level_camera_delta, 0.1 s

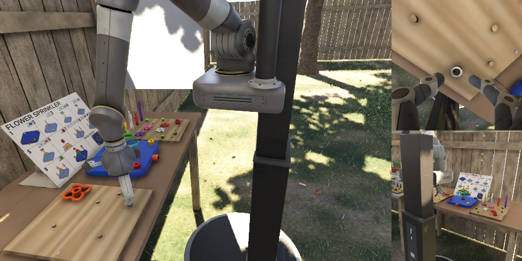R -251 505 604, 0 100 1, -43 0 90, 45, tips 0 -35 176, 30 124 157, 0 33 178, -30 119 162. Base. Camera 559, -2 43 90, 100 5 0

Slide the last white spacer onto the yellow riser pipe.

R499500500500500500499t500500500i500500500m500500500r500503497 B500500500
